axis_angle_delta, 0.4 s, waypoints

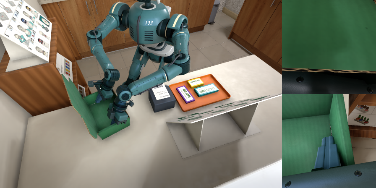R 599 -9 23, 40 -39 -83, -43 -88 20, 0. L 694 173 22, 54 -9 -84, 39 91 16, 0. Base. Camera 895 500 717, -52 -36 -78, -52 85 -4

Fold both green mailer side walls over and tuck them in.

right position: -0.1 -0.6 -2.2; rotation: -0.72 -0.69 0.02 1.0
left position: 0.1 1.1 -2.3; rotation: -0.70 -0.51 0.49 2.9; gripper: 0.0
base: 0.0 0.0 0.0
